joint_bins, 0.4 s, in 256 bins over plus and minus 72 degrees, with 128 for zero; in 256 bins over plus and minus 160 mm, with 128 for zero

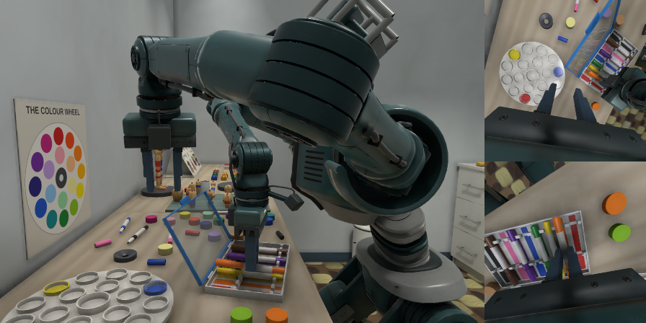R joints 112 -13 -106 101 110 -66 -61, 262 131 52, -1 0 -100, 22 98 -1, 11. L joints 117 53 -95 107 -63 88 -24, 420 184 221, 3 -24 -97, -99 -17 1, 34. Torso joints 273. Base. Camera 289 728 331, -1 -99 -13, -100 1 1

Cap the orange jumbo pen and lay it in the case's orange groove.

124 128 125 126 126 129 126 0 128 128 128 128 128 128 128 79 128 128 128 128
